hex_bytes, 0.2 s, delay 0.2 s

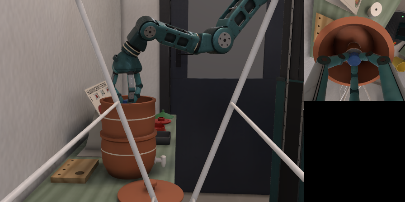R -79 169 1020, 2 100 1, 98 -1 -22, 27, tips 0 -23 152, 19 11 151, -17 10 152. Base. Camera 418, 0 17 99, 100 1 0

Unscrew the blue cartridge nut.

8017F780080D7F67BFEB2800800800800800800800800800800800800
